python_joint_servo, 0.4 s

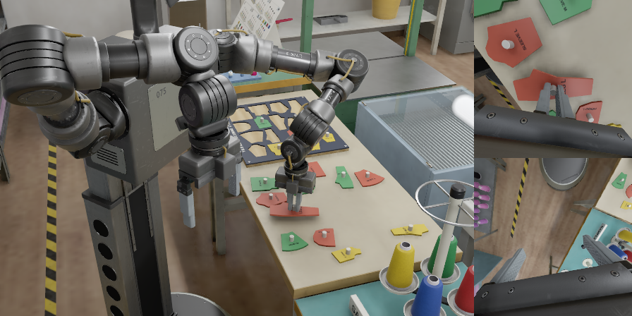R joints 147 37 -124 115 -76 41 167, 439 -295 434, 0 0 -100, 13 99 0, 110. L joints 81 36 -115 130 -71 -25 104, 345 241 39, 0 0 -100, 98 21 0, 11. Torso joints 781. Base. Camera 911 -931 1033, -46 71 -54, 84 54 -1
right.servo_j([2.571, 0.645, -2.173, 2.012, -1.322, 0.719, 2.918])
right.gripper.move(0.110)
left.servo_j([1.405, 0.626, -2.005, 2.269, -1.233, -0.443, 1.814])
left.gripper.move(0.011)
torso.move(0.781)
base.move(0.000, 0.000, 0.000)

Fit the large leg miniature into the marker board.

right.servo_j([2.571, 0.646, -2.173, 2.012, -1.322, 0.719, 2.917])
left.servo_j([1.495, 0.920, -2.018, 2.305, -1.208, -0.367, 1.754])
left.gripper.move(0.000)
